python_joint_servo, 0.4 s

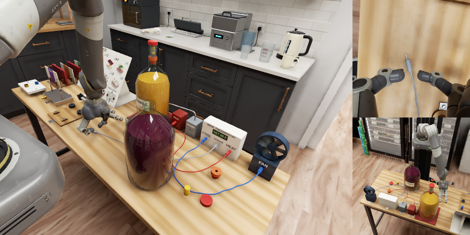R joints -15 57 18 107 -24 10 46, 500 316 28, 5 24 -97, 100 -7 3, 24, tips 0 -25 158, 30 125 157, 0 22 160, -30 123 158. Torso joints 868. Base. Camera 53 -359 610, 72 40 -56, 52 -85 6
arm.servo_j([-0.267, 1.003, 0.307, 1.874, -0.423, 0.178, 0.808])
arm.gripper.move(0.024)
arm.move_thumb(0.000, -0.025, 0.158)
arm.move_index(0.030, 0.125, 0.157)
arm.move_middle(0.000, 0.022, 0.160)
arm.move_ring(-0.030, 0.123, 0.158)
torso.move(0.868)
base.move(0.000, 0.000, 0.000)

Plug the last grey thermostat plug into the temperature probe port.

arm.servo_j([-0.283, 1.053, 0.284, 1.848, -0.414, 0.142, 0.818])
arm.move_ring(-0.030, 0.125, 0.157)
